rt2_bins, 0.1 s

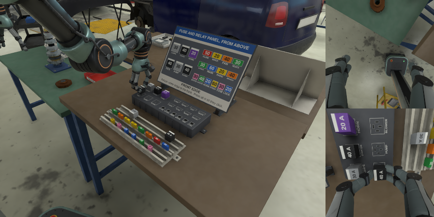R 556 -288 947, -5 2 -100, -90 43 5, 21, tips 0 -19 144, 12 19 146, -12 19 146. L 514 361 1084, 0 0 -100, 0 -100 0, 126, tips 0 75 145, 12 -74 147, -12 -74 147. Base. Camera -226 -625 1442, 78 23 -59, 29 -96 1

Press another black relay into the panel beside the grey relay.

0 128 128 127 128 128 128 241 128 128 128 128 128 128 128 128 128 128 128 128 128 128 128 0 128 128 128 128 128 128 128 128 128 128 128 128
